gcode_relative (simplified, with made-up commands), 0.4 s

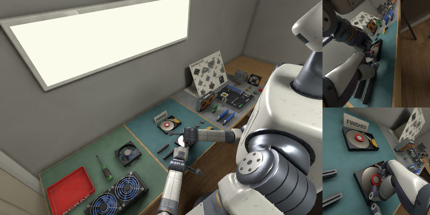R 400 -115 17, 0 0 -100, 44 -90 0, 25, tips 16 19 107, 16 73 108, 6 45 64, -10 43 56, -23 42 52. L 359 -1 10, 16 -23 -96, -25 93 -27, 0, tips 33 -78 95, 29 -110 121, 5 -41 64, -10 -38 59, -22 -37 55. Base. Camera 161 446 837, 45 -60 -66, -82 -57 -4

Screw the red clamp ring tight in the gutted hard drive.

T1 G91 G1 X0.6 Y-0.7 Z0.2 A0.0 B0.0 C7.8 S25.4
T1 M100 (middle) 0.0 -0.6 6.9
T1 M100 (ring) 0.1 -3.4 6.1
T1 M100 (little) 1.0 -2.8 5.4
